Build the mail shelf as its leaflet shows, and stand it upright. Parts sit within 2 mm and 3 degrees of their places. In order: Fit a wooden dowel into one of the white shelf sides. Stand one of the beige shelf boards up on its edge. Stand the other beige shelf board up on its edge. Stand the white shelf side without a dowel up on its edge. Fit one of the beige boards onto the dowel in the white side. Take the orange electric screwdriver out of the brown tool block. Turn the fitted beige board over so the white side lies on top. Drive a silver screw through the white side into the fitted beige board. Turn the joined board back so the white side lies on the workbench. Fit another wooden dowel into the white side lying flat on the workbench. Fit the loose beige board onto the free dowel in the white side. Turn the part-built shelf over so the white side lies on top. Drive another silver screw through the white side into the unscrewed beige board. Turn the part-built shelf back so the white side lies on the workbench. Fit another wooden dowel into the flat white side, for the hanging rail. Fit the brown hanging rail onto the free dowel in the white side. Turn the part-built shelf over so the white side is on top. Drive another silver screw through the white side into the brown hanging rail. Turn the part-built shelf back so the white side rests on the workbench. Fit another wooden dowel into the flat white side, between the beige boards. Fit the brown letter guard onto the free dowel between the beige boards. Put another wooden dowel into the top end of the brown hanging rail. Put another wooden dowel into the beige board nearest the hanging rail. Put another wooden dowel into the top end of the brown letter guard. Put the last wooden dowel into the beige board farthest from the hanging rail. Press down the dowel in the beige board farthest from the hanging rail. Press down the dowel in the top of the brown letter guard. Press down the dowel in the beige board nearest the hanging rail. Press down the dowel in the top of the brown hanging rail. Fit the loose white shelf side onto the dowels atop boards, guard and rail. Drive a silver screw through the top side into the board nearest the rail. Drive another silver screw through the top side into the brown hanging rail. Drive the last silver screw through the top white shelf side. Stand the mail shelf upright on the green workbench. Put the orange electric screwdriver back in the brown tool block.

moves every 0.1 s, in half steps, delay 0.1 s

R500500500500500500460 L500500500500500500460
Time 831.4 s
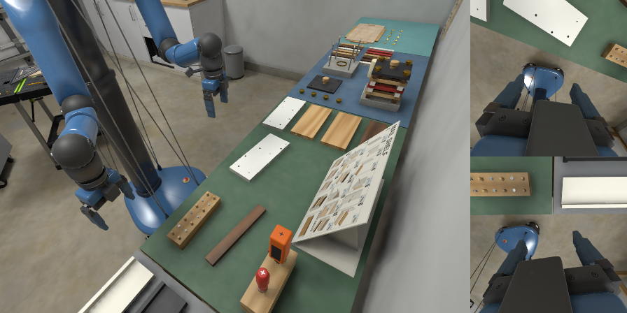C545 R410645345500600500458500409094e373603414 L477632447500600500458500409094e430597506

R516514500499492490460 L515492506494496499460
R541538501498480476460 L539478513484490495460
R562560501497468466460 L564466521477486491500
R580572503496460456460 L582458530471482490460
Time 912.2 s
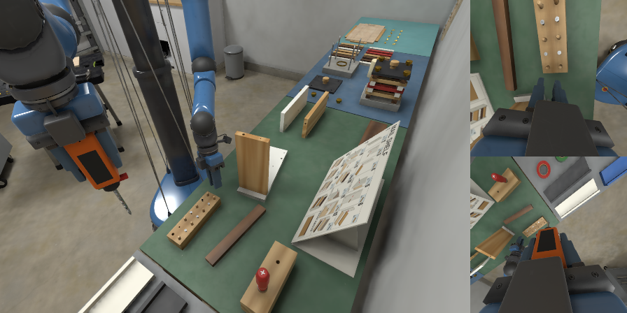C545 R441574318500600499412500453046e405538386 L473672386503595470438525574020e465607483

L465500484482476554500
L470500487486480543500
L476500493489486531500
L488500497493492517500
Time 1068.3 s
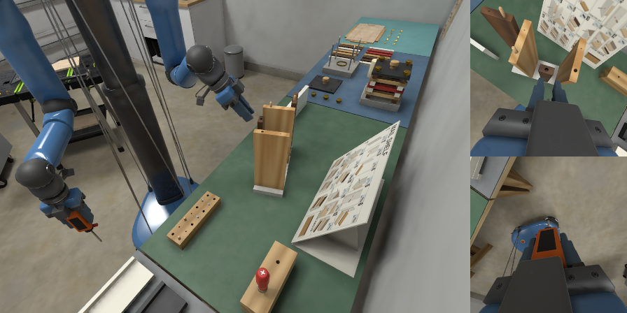C545 R368669353500600500404500470046e345609429 L507619413558582494485504401020e440609480

L430564429501532503500
L429568431501530503500
L429570431501530503500
L431570432499530502500
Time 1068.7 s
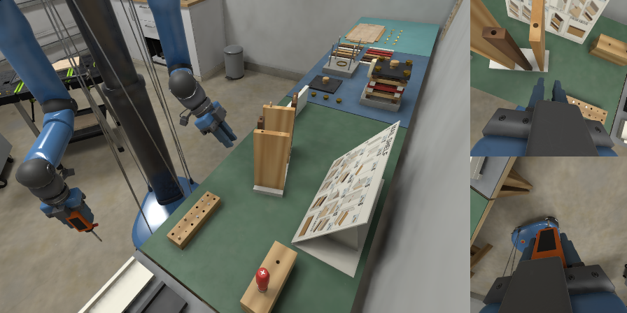C545 R368669353500600500404500470046e345609429 L491633398554583483462506408020e441609481

L431570432496528502500
L431570432496528502500
L431570432496528502500
L429570431495528504500
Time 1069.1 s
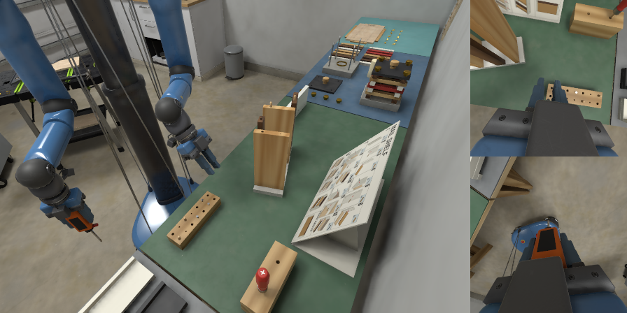C545 R368669353500600500404500470046e345609429 L474650381547583470441505419020e443609478

L429568431495528504500
L428566433495526501500
L430562438495526501500
L443548451496522502500
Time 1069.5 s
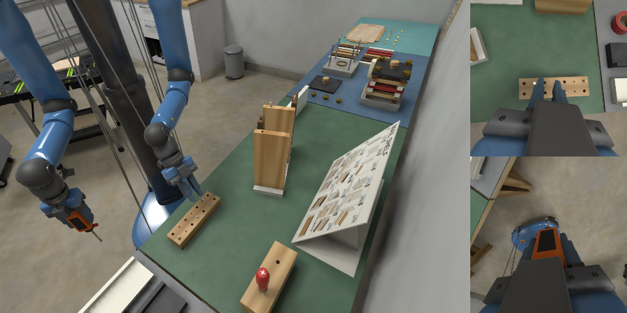C545 R368669353500600500404500470046e345609429 L458665366540582459426502432020e443609469

L461534468499516502500
L480518483499510502500
hold
L499500502
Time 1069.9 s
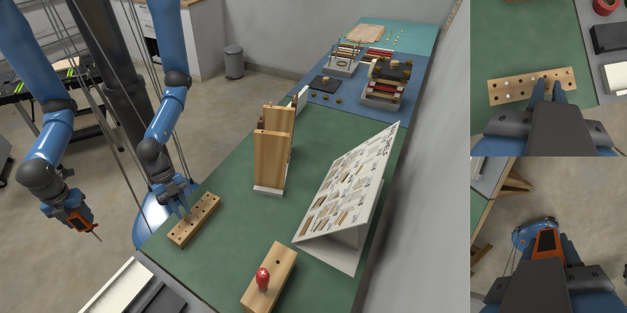C545 R368669353500600500404500470046e345609429 L449673357534582453418501442020e442609462

hold
L500504500
L500518500
L500530500
